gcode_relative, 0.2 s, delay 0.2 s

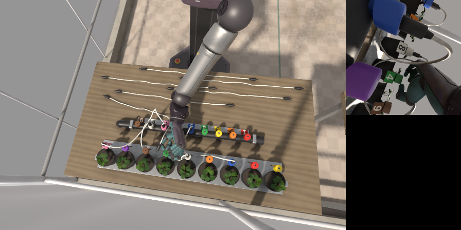R 779 -87 114, 74 -61 -27, 66 75 9, 13, tips 19 28 106, 17 68 108, 6 43 73, -10 41 63, -21 39 59. Base. Camera 866 16 909, -30 -11 -95, -15 99 -7

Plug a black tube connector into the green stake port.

G91 G1 X2.7 Y1.0 Z14.5 A-0.1 B1.1 C1.0 S11.5
M100 (index) -0.5 -1.4 -0.1
